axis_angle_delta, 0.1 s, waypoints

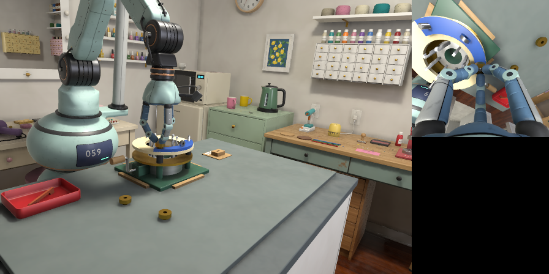R 499 -57 137, 1 0 -100, 20 -98 0, 10, tips 0 -13 147, 10 7 146, -11 7 146. Base. Camera 1036 -553 334, -59 76 -25, 78 63 7

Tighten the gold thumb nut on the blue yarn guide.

position: 0.0 0.1 -0.4; rotation: 0.01 0.00 -1.00 40.0; gripper: 1.1; thumb: 0.0 0.1 0.0; index: 0.2 0.3 0.1; middle: -0.2 -0.1 0.1
base: 0.0 0.0 0.0
